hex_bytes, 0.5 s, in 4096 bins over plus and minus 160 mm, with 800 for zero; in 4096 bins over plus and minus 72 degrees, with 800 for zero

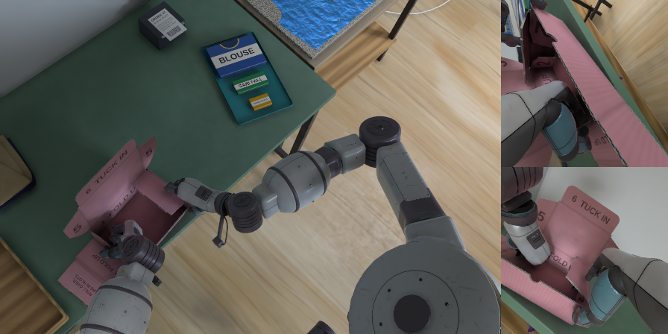R -40 1425 500, -33 93 19, -77 -38 52, 46, tips 21 13 154, 20 104 154, 9 54 93. L -248 1495 379, -76 65 -7, -25 -39 -89, 0, tips 22 -39 135, 29 -62 133, 9 -56 79. Base. Camera 1509, 11 91 39, 99 -11 0

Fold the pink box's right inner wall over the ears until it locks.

8467D8918A536EF698A758008008008067EB80D800800800800800800800800800FFF800800800800800800800800800802801801
